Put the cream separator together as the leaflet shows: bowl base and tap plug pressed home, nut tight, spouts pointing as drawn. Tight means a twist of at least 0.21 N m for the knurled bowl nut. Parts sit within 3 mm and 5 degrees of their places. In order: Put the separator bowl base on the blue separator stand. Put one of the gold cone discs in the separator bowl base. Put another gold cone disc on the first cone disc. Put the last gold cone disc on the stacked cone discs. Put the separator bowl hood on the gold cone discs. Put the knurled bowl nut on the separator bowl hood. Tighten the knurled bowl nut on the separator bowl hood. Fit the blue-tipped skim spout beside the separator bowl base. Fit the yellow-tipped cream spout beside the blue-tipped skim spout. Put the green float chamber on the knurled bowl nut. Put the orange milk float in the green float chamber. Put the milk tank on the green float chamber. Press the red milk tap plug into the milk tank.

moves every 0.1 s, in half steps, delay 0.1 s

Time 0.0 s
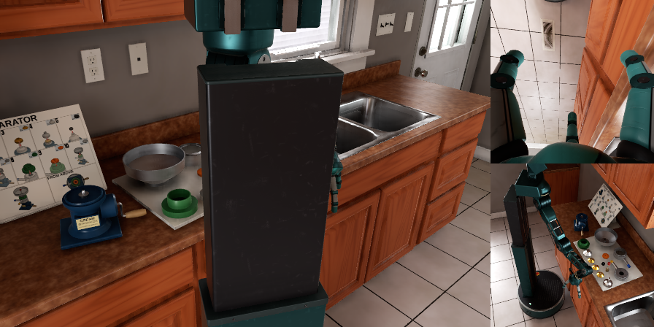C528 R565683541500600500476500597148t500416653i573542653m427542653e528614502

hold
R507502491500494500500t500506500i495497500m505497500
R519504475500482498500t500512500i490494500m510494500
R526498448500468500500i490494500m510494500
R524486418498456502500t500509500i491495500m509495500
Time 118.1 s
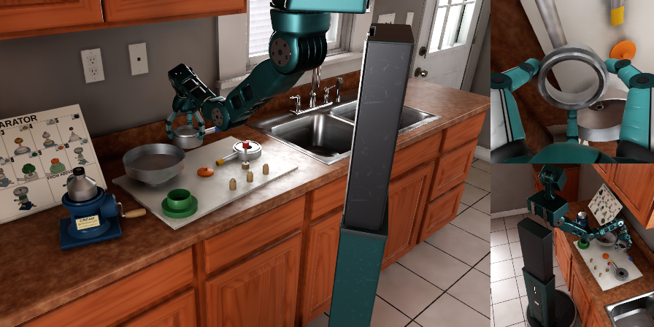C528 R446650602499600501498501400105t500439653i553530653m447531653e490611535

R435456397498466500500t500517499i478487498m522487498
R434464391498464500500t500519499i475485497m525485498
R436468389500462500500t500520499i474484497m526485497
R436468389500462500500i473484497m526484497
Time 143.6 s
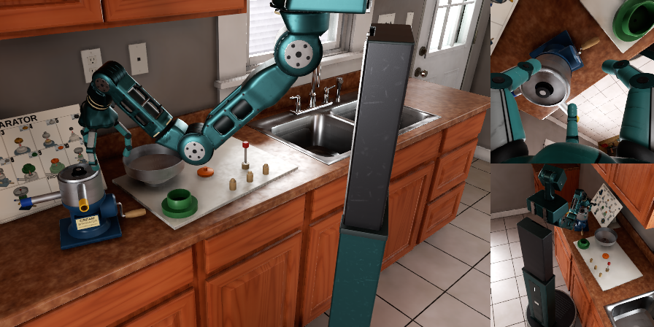C528 R409632508499600500581501441096t500441653i548528652m453527653e477618492

R602562540500504498500t500499500i496498500m504498500
R599570536500504498500t500509500i482490498m518490498
R599572534500506498500t500500499i499499500m501499500
R599574534500506498500t500504499
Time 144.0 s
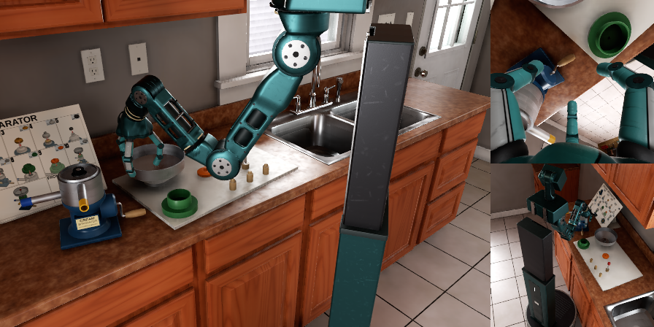C528 R431647517499600500579501438078t500447653i539522652m461522652e495631495

R594576531500508498500
R588578527500508498500t500501500
R575572521500508500500
R552558514500506500500
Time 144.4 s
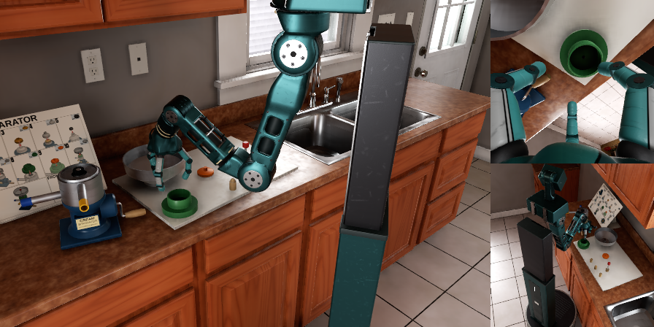C528 R448662522500600500575500434087t500447652i545526652m455526653e516638493

R531540506
R513520504
hold
hold
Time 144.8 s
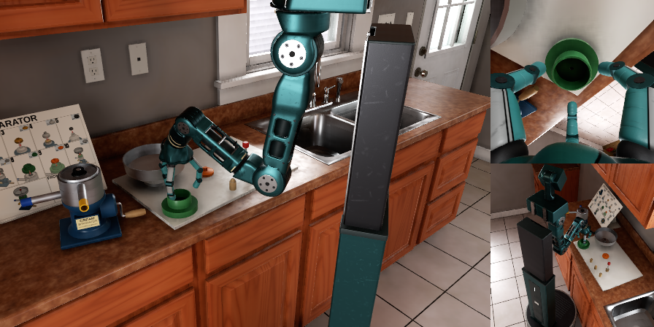C528 R450666523500600500575500434087t500447652i545526652m455526653e521639492

hold
R504500500
hold
R504516500
R502536500
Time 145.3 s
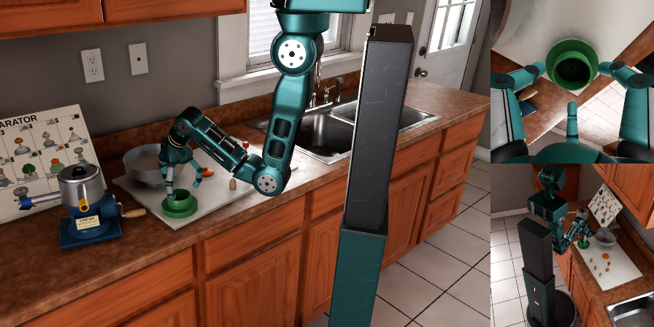C528 R450668523500600500575500434087t500447652i545526652m455526653e521639491

R502542498
R502532498
R504518500
hold
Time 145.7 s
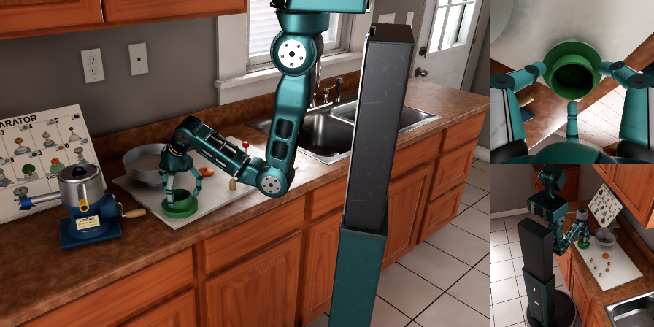C528 R450673523500600500575500434087t500447652i545526652m455526653e524639491

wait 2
R502502500
Rt500502500i499499500m501499500
Rt500507500i494496500m506496500
R502502500t500512500i490494500m510494500
Rt500502500i497499500m503499500
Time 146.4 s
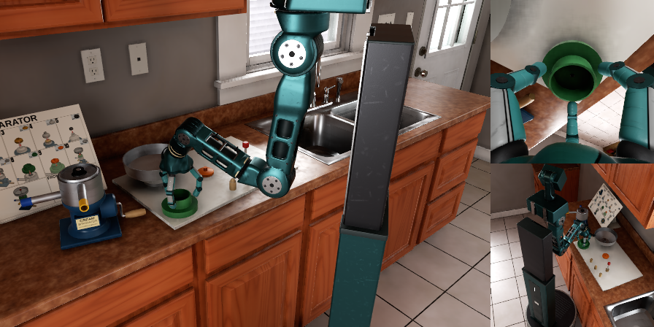C528 R450673523500600500575500434081t500451652i542524652m458524653e524639490

Rt500512498i484491497m516491497
Rt500524493i470483488m530483488
Rt500537486i457475477m542476477
Rm540477478
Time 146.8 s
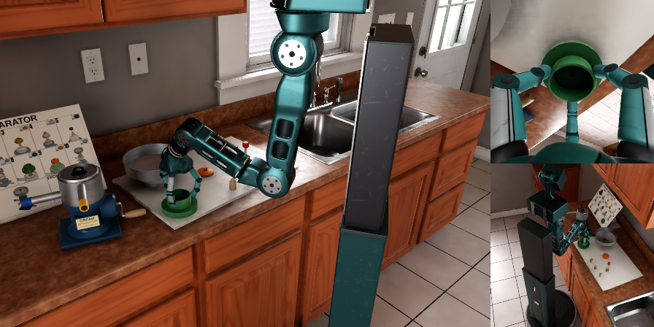C528 R450673523500600500575500434066t500458652i536521652m465520652e524639490

Ri459476479
R504500501t500534487m539478479
R504492501m539478480
R502478500i460477479
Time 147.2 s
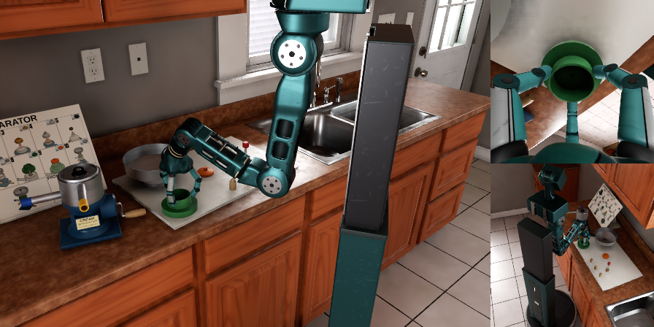C528 R450673523500600500575500434066t500458652i536521652m465520651e524639490

R492450497
R481424494
R464404488
R450394484
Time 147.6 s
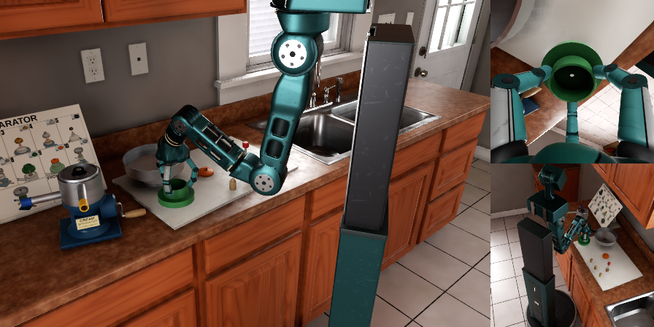C528 R446659522500600500575500434066t500458652i536521652m465520651e515638493

R435394480
R427398477
R420404474
R418406470
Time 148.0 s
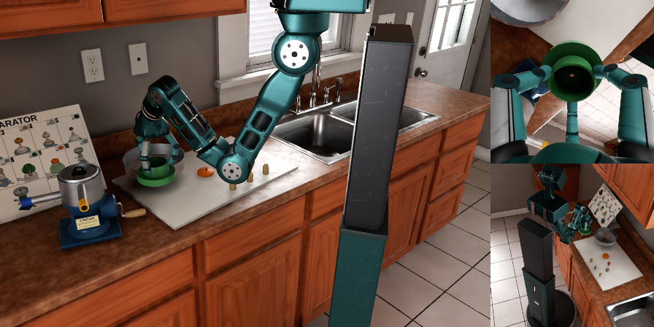C528 R431638517500600500575500434066t500458652i536521652m465520651e491628496

R415412466
R411420465
R402440458
R395464452
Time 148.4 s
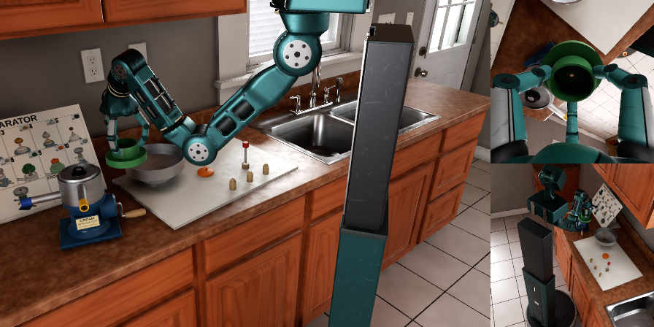C528 R409621508501600500575499434066t500458652i536521652m465520651e471613493

R393486449
R397498448
R420508457
R450516470
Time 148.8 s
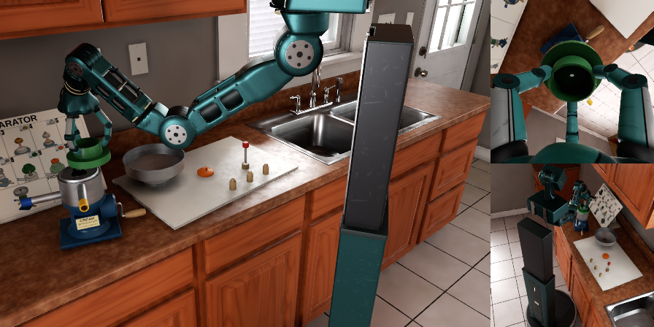C528 R390620499501600500575499434066t500458652i536521652m465520651e460600487

R480516486
R498508496
hold
hold
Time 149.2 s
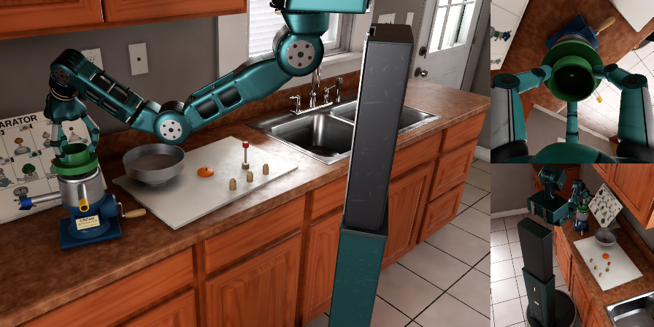C528 R387622497500600500575500434066t500458652i536521652m465520651e460598486

hold
hold
R506506501
R508512501
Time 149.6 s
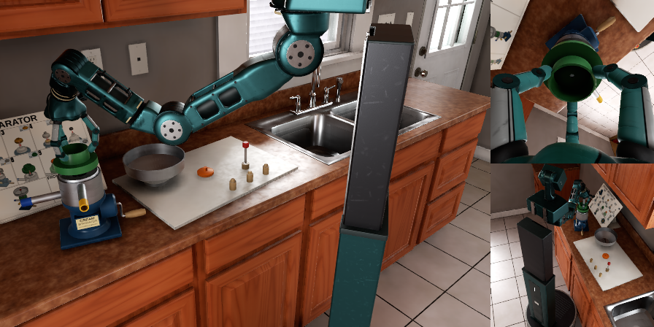C528 R387623497500600500575500434066t500458652i536521652m465520651e460599486

R508520501
R506526501
R504524501
R504518501
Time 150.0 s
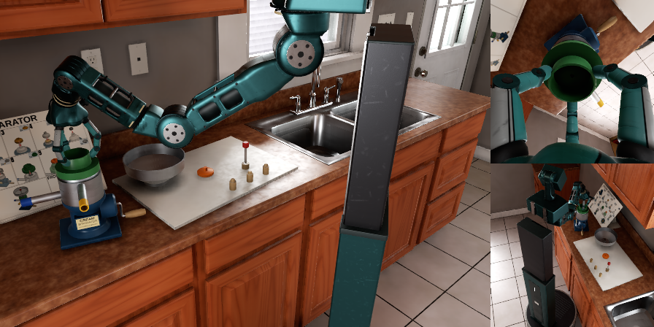C528 R387628497500600500575500434066t500458652i536521652m465520651e461601486

R506510499
R506504499
hold
hold
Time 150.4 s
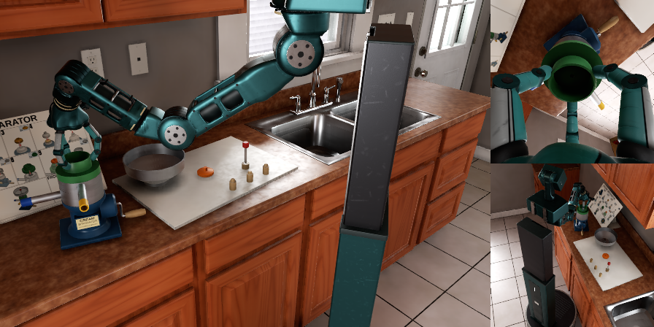C528 R387629497500600500575500434066t500458651i536521652m465520652e462602486

R504502501t500518495i478487493m521488493
R504504501t500499500i499500500m501500500
Ri501500500m499500500
Rt500499500i501501500m499501500
Rt500499500i501501500m499501500
Rt500498500i502501500m498501500
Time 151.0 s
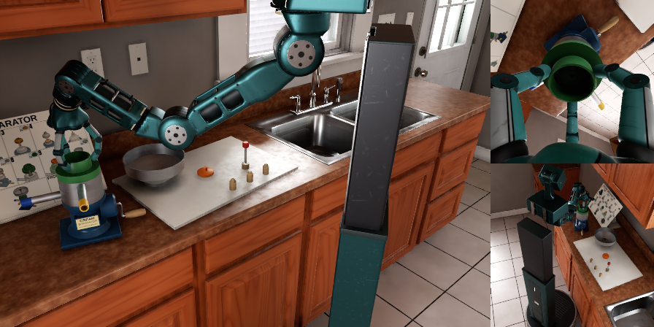C528 R387629497500600500575500434071t500455652i539522652m463521652e462602486

Rt500491500i507504500m491505500
Rt500489500i511506500m488507500
Rt500492501i508505501m491505501
R509486505t500508501i493496501m507496501
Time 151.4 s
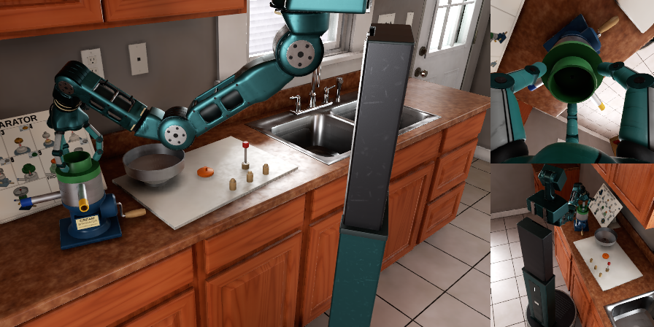C528 R387629497500600500575500434092t500445652i547527652m453527652e462602486

R514458512500502500500t500513500
R531444537500506500500t500512500m510494500
R559456569500510500500t500511500i490494500m510494500
R582482597500514500500t500511500i489494499m511494499
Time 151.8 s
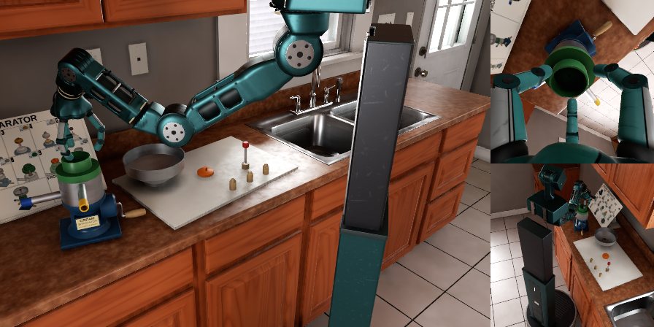C528 R393621504500600500572500431067t500459652i537521653m464521653e462602490

R592502608500516500500t500512500i489494499m511494499
R594520605500516498500t500512500i489494500m511494500
R593536599500516498500t500505500i496497500m504498500
R592546593502516498500t500508497i490494496m510494496
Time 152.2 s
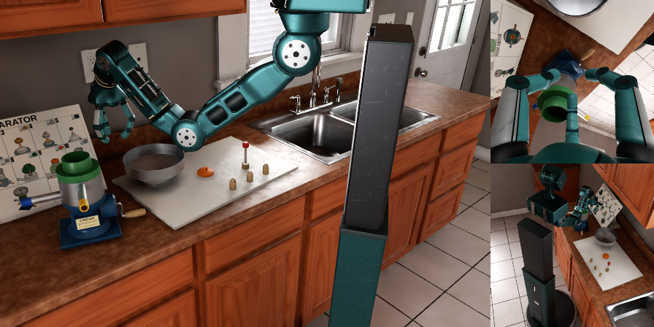C528 R411624526499600499564500423039t500473652i525514653m476514653e471612501

R594550589502516498500t500501500i498499500m502499500
R596550589500518500500t500501500i498499500m502499500
R596552589500518500500t500512496i485492494m514492494
R596554589502520500500t500500501i500500501m500500501
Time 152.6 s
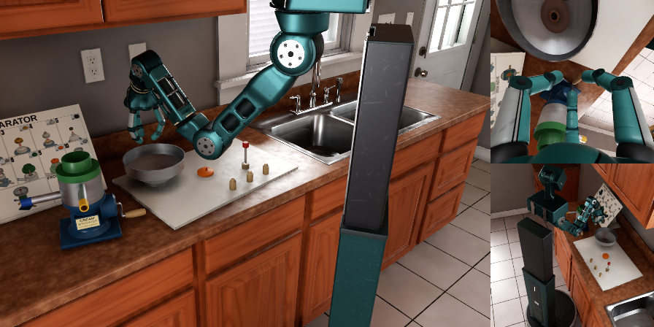C528 R429634544499600500554500416029t500477651i520511651m480511651e485622509

R595556587502520498500t500504499i494497498m506497498
R595556585500520498500t500512495i485492492m515491492
R593556585500520500500t500498501i504502502m496502502
R593558585502520500500
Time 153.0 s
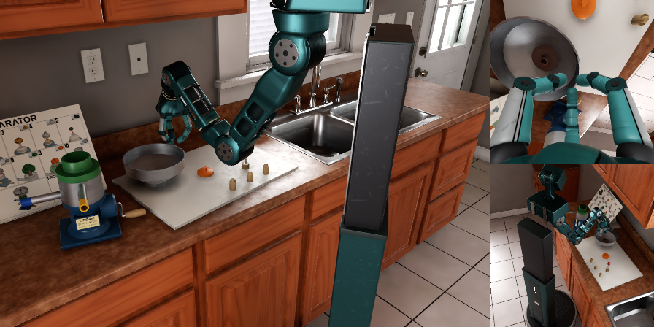C528 R448645562500600500542500409004t500487648i508505646m492504646e499628514

R593562583502518500500i512507506
R579574573502516500500
R559594553500512500500
R534598530500508500500
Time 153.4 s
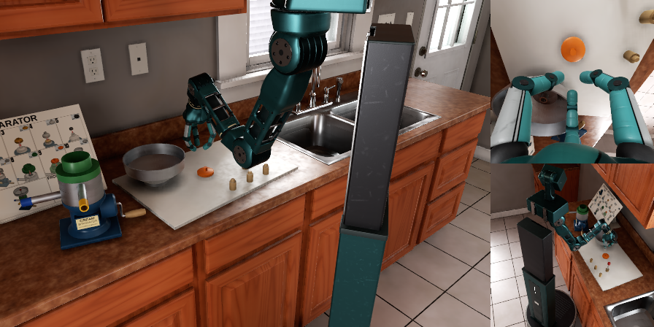C528 R464663578500600499531499405029t500477652i520511652m480512652e510632515

R518580514502504500500
R506550503
hold
R502506498
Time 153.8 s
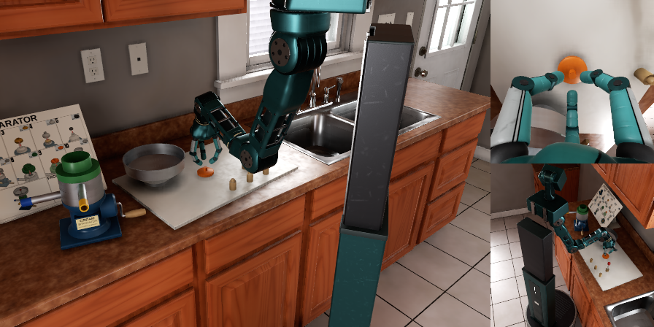C528 R465672579500600500530500404029t500477652i520511652m480512652e513634512

hold
hold
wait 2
R502500500
hold
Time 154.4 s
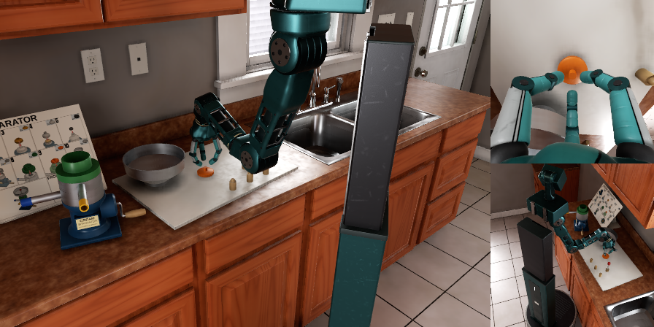C528 R465672579500600500530500405029t500477652i520511652m480512652e513634512

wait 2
R502518500
R502532500
R504534500
R504524500
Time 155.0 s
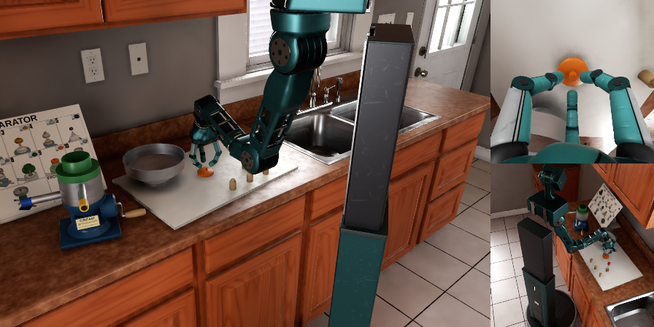C528 R465676579500600500530500405029t500477652i520511652m480512652e513634511

hold
hold
R502500500
hold
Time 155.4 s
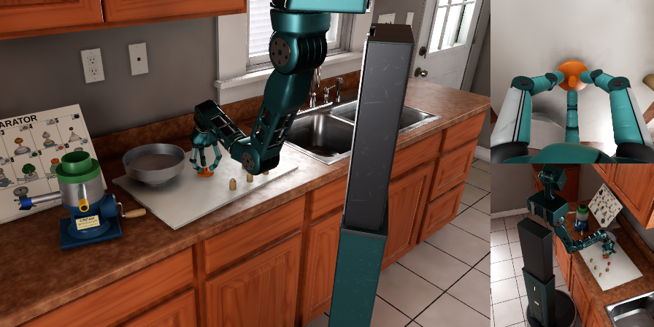C528 R465678579500600500530500405029t500477652i520511652m480512652e514634511

Rt500502500i498499500m502499500
R504502500t500504500i496498500m504498500
R504504500t500504500
Rt500504500i496498500m504498500
Rt500504500i496498500m504498500
Rt500504500m504498500
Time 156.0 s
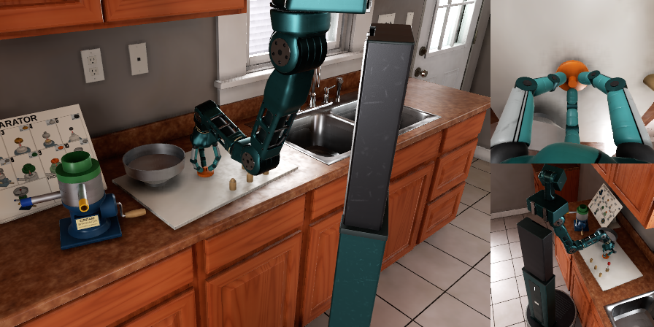C528 R465678579500600500530500405020t500482652i516509652m484509652e514634511

Rt500504499i495497498m505497498
Rt500513494i483490490m517490490
Rt500503499i496497498m504497498
R502498500t500508496i490494494m510494494
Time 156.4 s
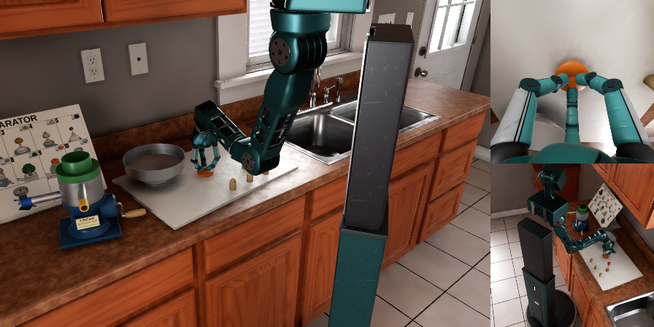C528 R465678579500600500530500405009t500487651i511506651m489506651e514634511

R502488500t500514493i483490489m517490489
R502470500t500515492m518489488
R497440494t500514493m517490489
R488414487500498500500t500513493i484491490
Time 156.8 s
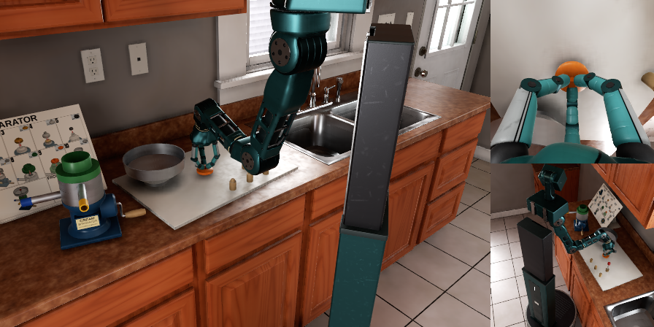C528 R465674579500600501530500405008t500487651i510506650m489506651e513634512

R477392477500496500500m516491490
R468386466498494500500t500512494i485491491
R449398448498494500500i486492491m515491491
R433418430498492498500
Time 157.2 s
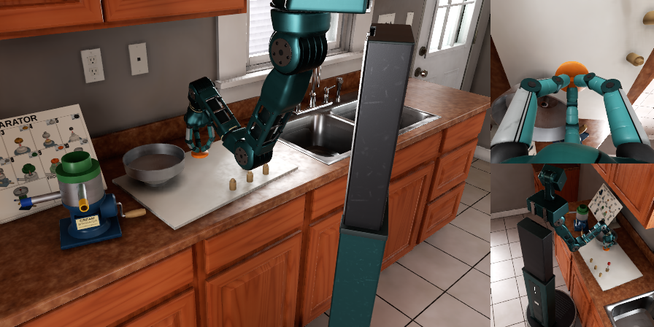C528 R459652573500600501533501405008t500487651i510506651m489506651e505630515

R420434419498488498500
R415442416500488500500
R413446414500488500500t500511494i487492492m514491491
R413448414498488500500m514492492
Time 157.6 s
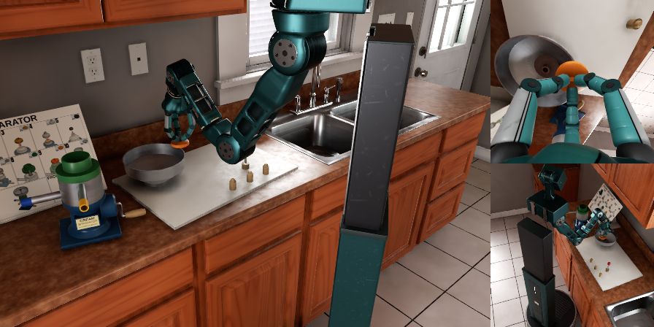C528 R440637555500600501540501409008t500487651i510506651m489506651e492625512

R413448416498488500500
R413450416498490500500
R413452414498490500500
R415454412500490502500
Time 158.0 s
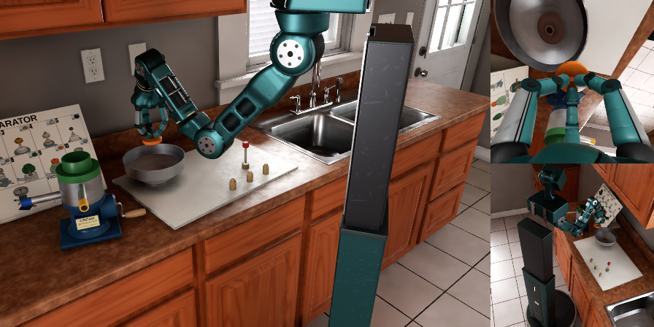C528 R424628539501600500547500412008t500487651i510506651m489506651e477616506

R416454410500490502500
R418456407500490500500i488493493m513491492
R418460407500490500500
R420466405500490502500
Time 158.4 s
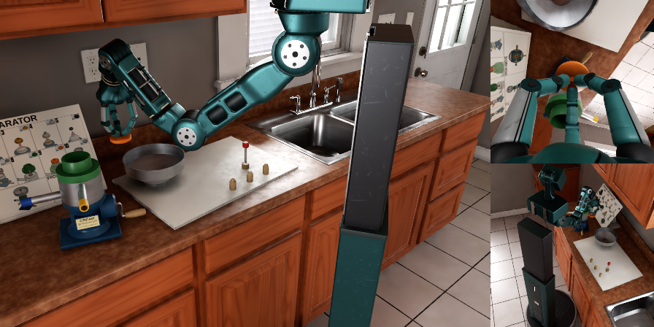C528 R406619521501600500553500415008t500487651i510506651m489506651e464604496

R424480405498490502500
R430492408498492502500
R451508429500494502500
R472516455500496502500
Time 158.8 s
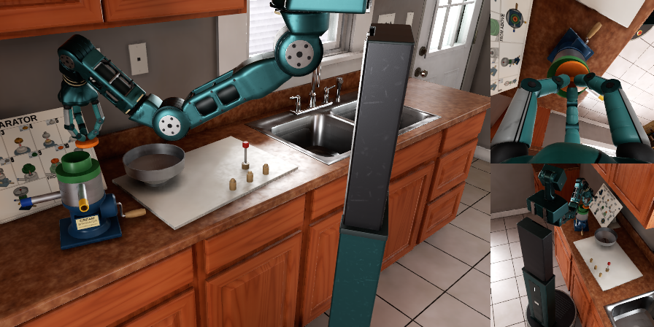C528 R390616501501600500558500419008t500487651i510506651m489506651e457594486

R490514481
R500504496
hold
hold
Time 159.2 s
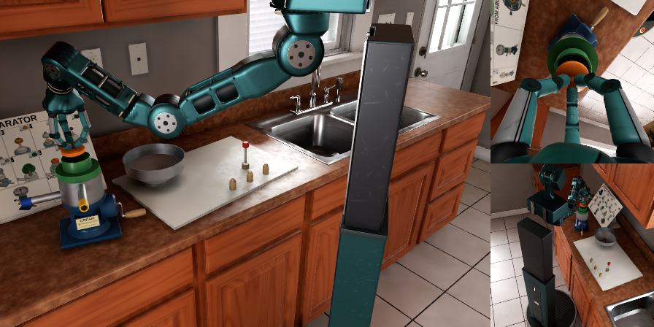C528 R387618497500600500559500419008t500487651i510506651m489506651e457593484

hold
hold
R506500501t500510495m513491492
Rm513491492
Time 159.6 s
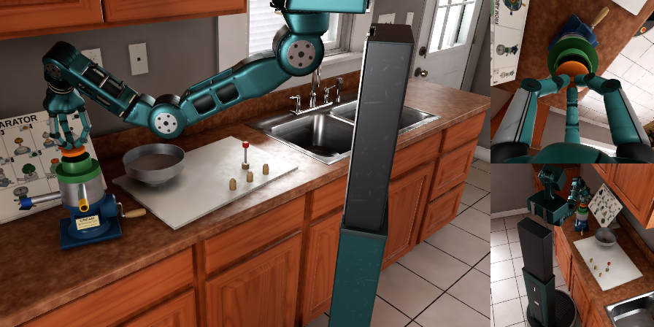C528 R387618497500600500559500419008t500487651i510506651m489506651e457594484

Rm513491492
R506500501m513491492
Rm512491492
Ri489493493m512491492
R508502499502500502500m512491493
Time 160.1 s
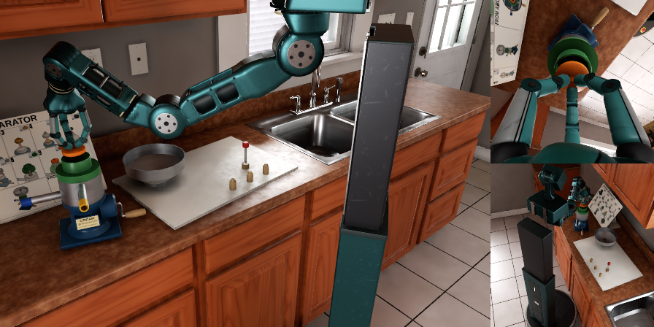C528 R387618497500600500559500419008t500487651i510506651m489506651e457594484

R510508499502500504500m512491492
R510518499502500504500m512491492
R506528501m512491492
R504536501m512491492
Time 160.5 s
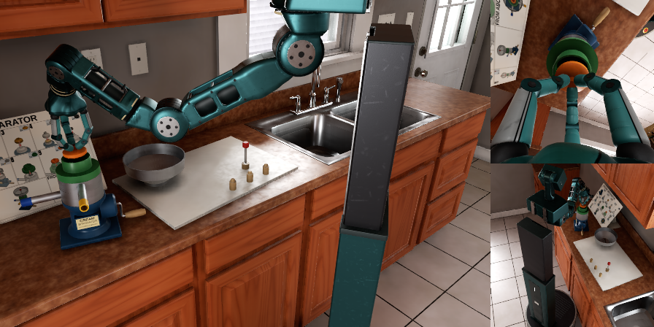C528 R388620497498600501559502419008t500487651i510506651m489506651e459597484

R504540501m512491492
R506534501m512491492
R506524499500500502500m512491492
R506514499m512491492
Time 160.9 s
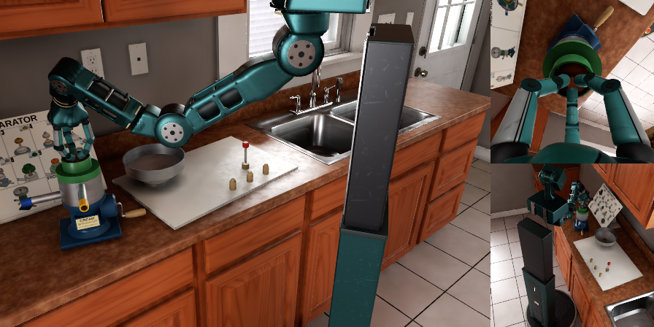C528 R388627497498600501559502419008t500487651i510506651m489506651e461600484

Rm512491492
Rt500511494m512491492
Rm513491492
Rm513491492
R504504501t500506497i494496497m506495496
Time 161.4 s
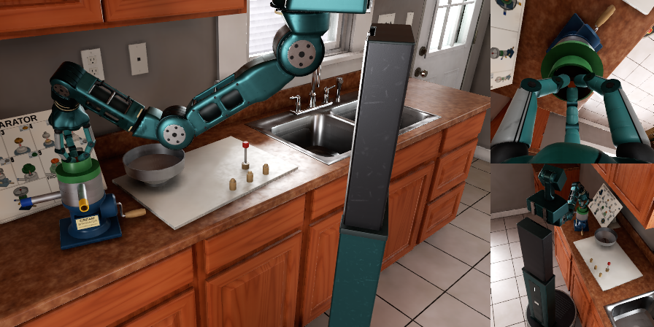C528 R388628497498600502559503419008t500487651i510506651m489506651e461601484

Rt500500501i499500500m501500500
Rt500499500i501500500m499500500
Rt500499500i502501500m498501500
Rt500498499i502501500m498501500
Ri502501500m498501500
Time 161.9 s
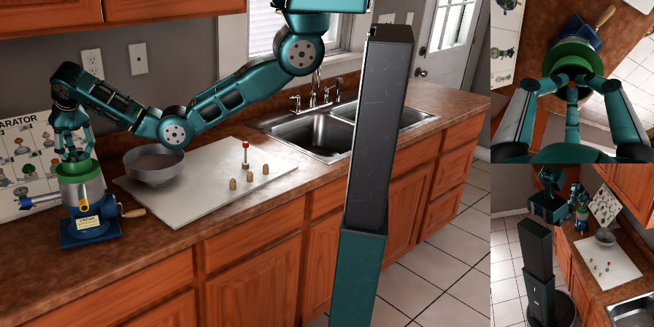C528 R387628497498600501559503419011t500484652i511506651m488507651e461601484

Ri503501500m498501500
Rm497502500
Ri504502501m497502501
R509488505t500498500i506504501m494503501
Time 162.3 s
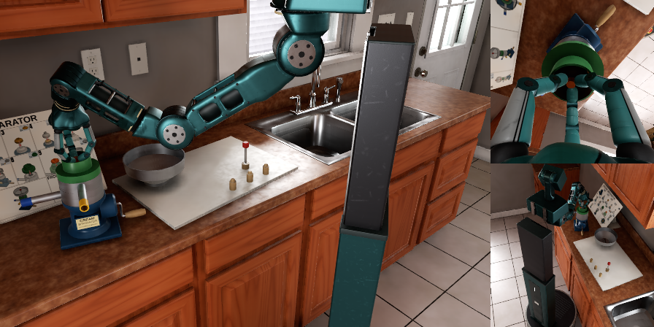C528 R387628497498600501559503419013t500483651i511507650m488507650e461601484

R512460513i507504502m493504502
R523446541m495503501
R542458579t500498501m498501501
R558490610500500498500t500498501i501501501
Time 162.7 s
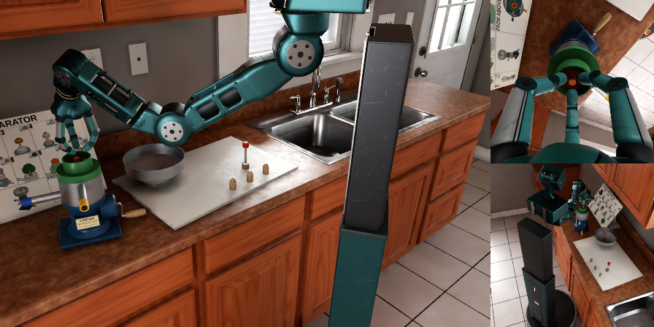C528 R391620505497600502559503419023t500481651i518510651m482510651e461600488

R563518617t500498501
R563540615m500500501
R560556608500502498500t500499500
R557566602t500499500m499500500
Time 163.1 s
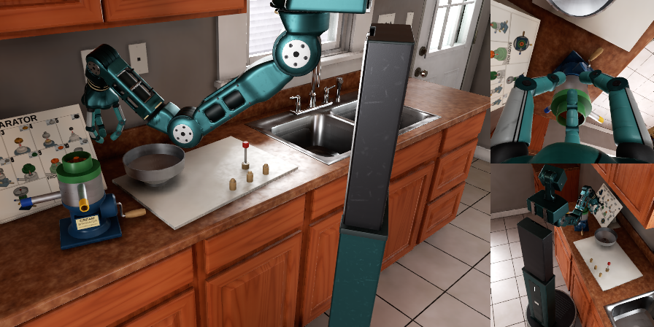C528 R403627529498600501559502419025t500479652i518511652m482511653e469609501

R556568598500500498500
R558568598
R559568600
R559568600
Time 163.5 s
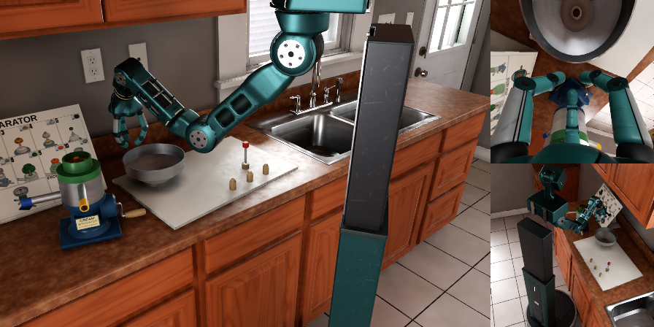C528 R415643552500600501559501419026t500479652i518511652m481511652e479617511

R556566594498500500500
R548560577
R532548550500502500500
R519532526
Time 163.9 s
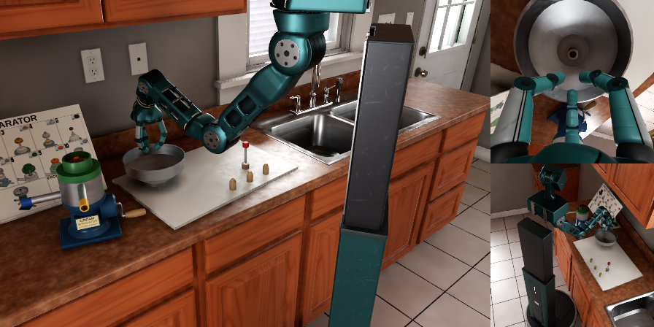C528 R423653565500600499558499419026t500479652i518511652m481511652e487620517

R509514509
hold
hold
hold
